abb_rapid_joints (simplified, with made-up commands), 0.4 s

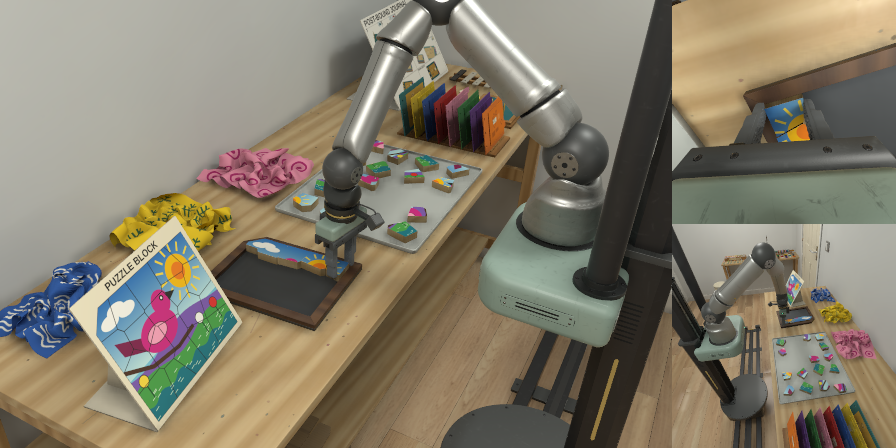R joints 6 46 42 121 -57 35 -94, 418 203 830, 0 0 -100, 16 99 0, 46. Torso joints 542. Base. Camera -132 1209 1651, 41 -74 -53, -87 -49 1
MoveAbsJ [6.1,45.9,41.5,121.1,-56.6,35.0,-94.2], v10, fine, tool0;
g_MoveTo 46.3;
Set_torso [542.1];
Set_base [0.0,0.0,0.0];

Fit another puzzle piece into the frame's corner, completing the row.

MoveAbsJ [6.2,45.7,41.7,121.1,-56.4,35.2,-94.3], v10, fine, tool0;
g_MoveTo 66.3;
